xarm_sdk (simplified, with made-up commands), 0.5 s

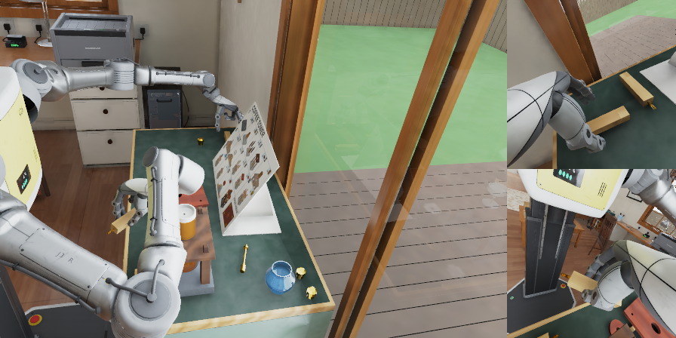R 341 -34 158, -31 -4 -95, -71 68 20, 18, tips 16 33 133, 25 67 135, 6 68 135, -11 46 61. L 722 607 59, 1 -26 -97, -100 0 -1, 73, tips 11 -6 134, 26 -95 136, 7 -95 135, -11 -43 71. Base. Camera 452 -827 866, 22 79 -57, 97 -21 9
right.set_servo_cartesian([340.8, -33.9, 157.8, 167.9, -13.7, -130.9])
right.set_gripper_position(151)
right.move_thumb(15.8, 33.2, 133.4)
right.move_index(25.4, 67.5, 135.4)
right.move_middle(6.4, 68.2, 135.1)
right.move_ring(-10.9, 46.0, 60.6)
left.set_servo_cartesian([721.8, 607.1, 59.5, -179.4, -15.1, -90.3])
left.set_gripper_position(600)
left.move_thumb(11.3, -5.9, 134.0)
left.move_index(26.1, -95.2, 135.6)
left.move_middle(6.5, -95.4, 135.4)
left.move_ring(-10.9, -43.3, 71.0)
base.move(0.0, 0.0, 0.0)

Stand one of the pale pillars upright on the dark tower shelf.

right.set_servo_cartesian([353.4, -78.5, 203.6, 146.6, -32.7, -154.6])
right.set_gripper_position(32)
right.move_thumb(17.8, 64.1, 120.4)
right.move_index(22.6, 48.6, 128.4)
right.move_middle(5.7, 51.6, 127.7)
right.move_ring(-11.6, 46.4, 60.0)
left.set_servo_cartesian([721.7, 606.8, 59.6, -179.4, -15.0, -90.3])
left.set_gripper_position(601)
left.move_thumb(10.9, -6.1, 134.0)
left.move_index(26.0, -95.3, 135.6)
left.move_middle(6.5, -95.6, 135.4)
left.move_ring(-11.0, -43.7, 70.6)
